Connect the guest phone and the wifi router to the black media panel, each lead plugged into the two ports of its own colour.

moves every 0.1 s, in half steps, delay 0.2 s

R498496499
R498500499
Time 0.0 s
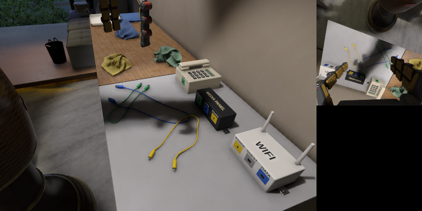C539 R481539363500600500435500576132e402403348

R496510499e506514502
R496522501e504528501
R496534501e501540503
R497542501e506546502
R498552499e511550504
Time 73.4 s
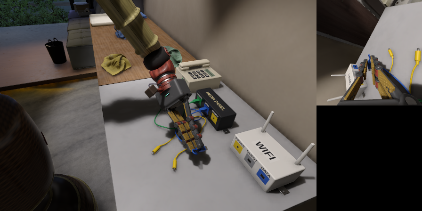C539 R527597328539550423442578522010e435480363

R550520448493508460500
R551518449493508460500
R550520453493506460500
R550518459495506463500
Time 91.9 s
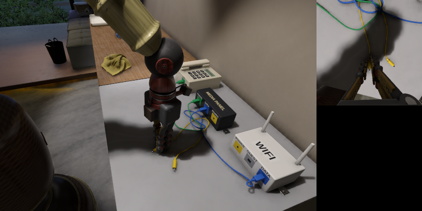C539 R503610339499600499562500421010e426470340

hold
hold
R498482499500496500500
R498468499500488500500
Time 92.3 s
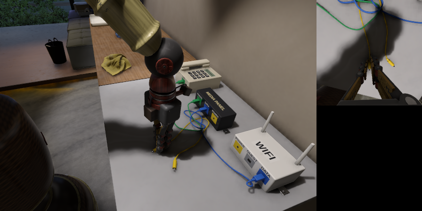C539 R503610339499600499562500421009e426470340

R498464499500478500500
R496470501502470501500
R497472501502464501500
R502470501500462500500
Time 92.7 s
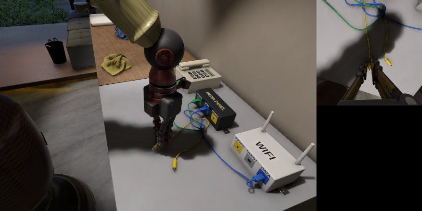C539 R503605339499600499570500429009e424467340

R503470503500460500500
R503472505500460500500
R505472506500462500500
R508474507500462500500
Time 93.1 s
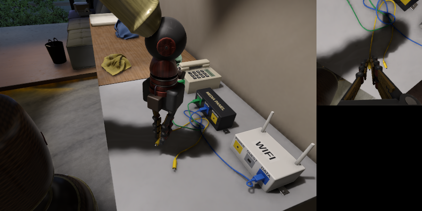C539 R503600339499600500587500451009e423465340

R510476507500460500500
R512478510500460500500
R514478510502460501500
R515480511502462501500
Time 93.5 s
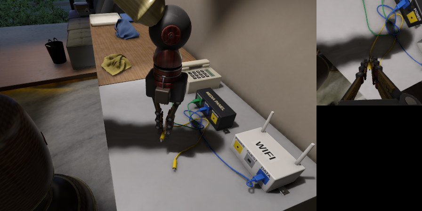C539 R506595341499600499597500477009e422464340

R515482511501462498500
R517484514501460498500
R517486514501460498500
R517488514500462500500
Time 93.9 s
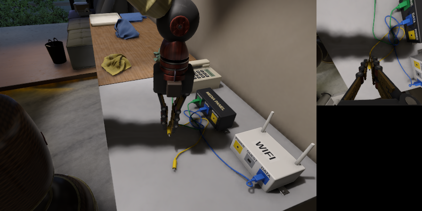C539 R509592343500600500600500505009e423464341

R519488514500462500500
R519490514500460500500
R519492514501460498500
R519494514501460498500
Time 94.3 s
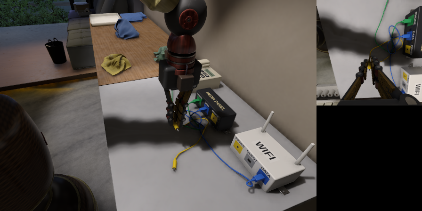C539 R513590346499600499595501532009e425465342

R519494514501462498500
R519498514500462500500
R519500514500462500500
R519502514500460500500
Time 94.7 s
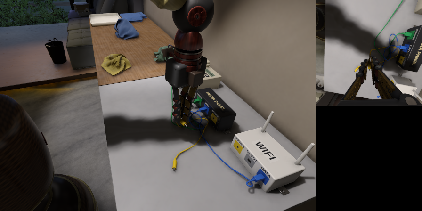C539 R518590349500600500582500557009e427466344

R519502514501460498500
R519504514501460498500
R517506514501462498500
R517508514500462500500
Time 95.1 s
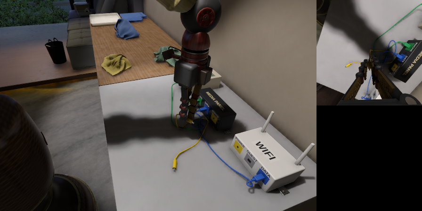C539 R522591352500600499562500578009e431469345

R517508512500460500500
R517508512500460500500
R515510511501462498500
R515510511500462500500
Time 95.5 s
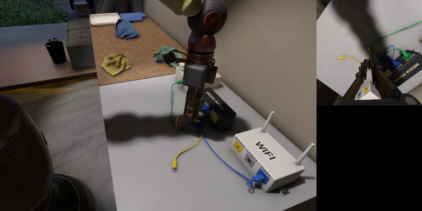C539 R526593354500600499538501593009e435473347

R515508511500460500500
R515510511500460500500
R515510511501460498500
R515512511501462498500
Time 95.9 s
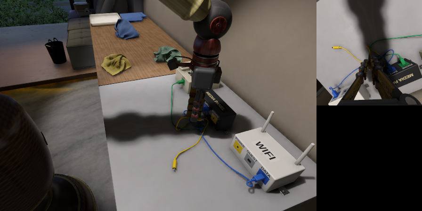C539 R530596357500600499510501599009e438476348

R515510511501462498500
R514512510500464500500
R512512508500470500500
R513510506500478500500
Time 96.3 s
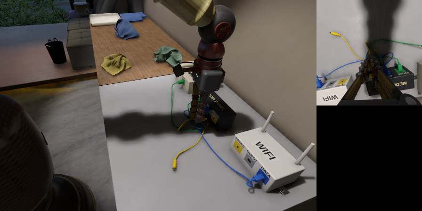C539 R534599359500600499483501598009e441480349

R508508502501488498500
R506506502501494498500
hold
R499498502
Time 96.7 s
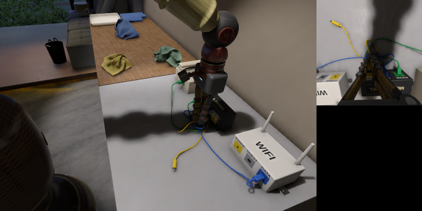C539 R536602360500600499469501595009e444483350

hold
hold
hold
R510496503502498501500
R520496504503496499500
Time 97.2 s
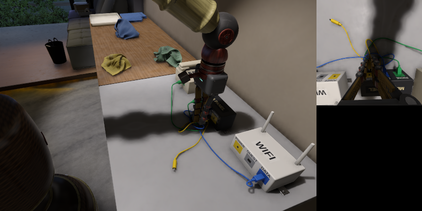C539 R537602360500600499469501595009e444484350

R522498505501496498500
R513498504
R507494504
R507494504
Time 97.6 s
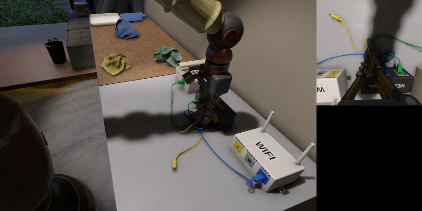C539 R540603361500600500467500594009e447486350

R510496503
R515496505
R519496508
R522496509
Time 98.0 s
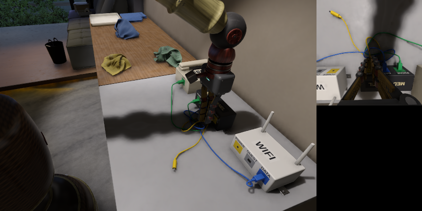C539 R542602361500600500467500594009e448488351

R520498508
hold
hold
R517498507
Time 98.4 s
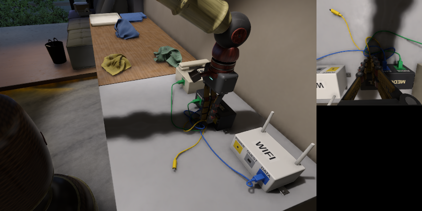C539 R544602362499600499467500594009e450491351

R520498508
hold
R519498508
R508498502
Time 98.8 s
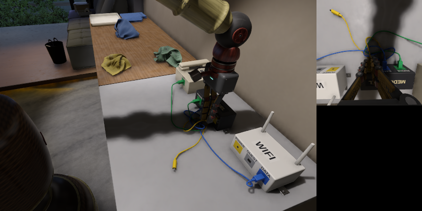C539 R544602362498600499467500594009e451492351

R496496499
R494496498
R494496500
hold
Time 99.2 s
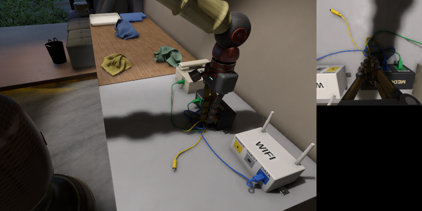C539 R544602362499600500467500594009e450490351

hold
R501496503
R507496504500500500521
R503496503
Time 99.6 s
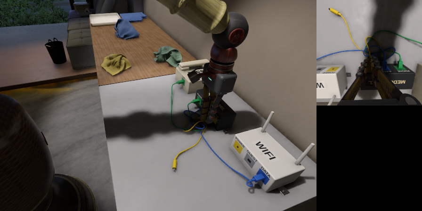C539 R543603362501600500467500594009e448488351

R500496500
hold
hold
hold
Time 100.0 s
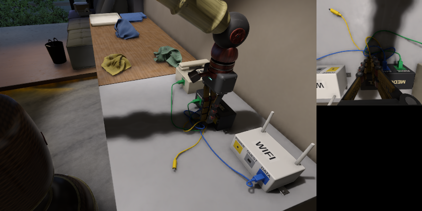C539 R543603362500600500467500594009e449489351

R496494499
hold
hold
hold
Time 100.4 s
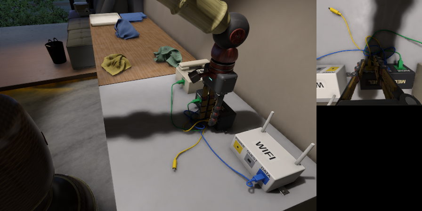C539 R544603362500600500467500594030e449489351

R497476501500502500500
R496458501502506501500
R495450496501516503500
R492458493500528506500
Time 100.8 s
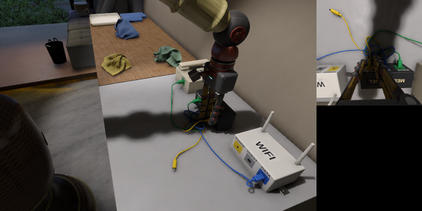C539 R544600362500600500468500595030e448488351

R489466488501534509500
R486470485501538509500
R483472482499538510500
R481474481499538510500
